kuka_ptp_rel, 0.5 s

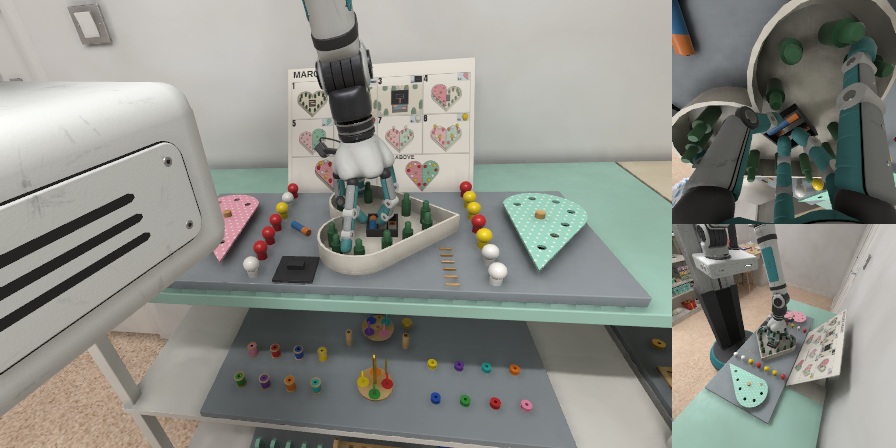R joints -2 52 104 -20 23 93, 577 -14 852, 5 -13 -99, 30 -95 14, 21, tips 0 -18 147, 101 -33 139, 10 15 147, -11 16 147, -105 -34 136. Torso joints 799. Base. Camera 58 -228 1179, 75 42 -52, 45 -89 -8

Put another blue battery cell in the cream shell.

PTP_REL {A1 -2.89, A2 -6.21, A3 4.08, A4 6.42, A5 2.16, A6 -13.77}
SET_index({index_x 2.2, index_y -0.2, index_z -1.1})
SET_little({little_x -4.2, little_y -0.6, little_z -3.0})
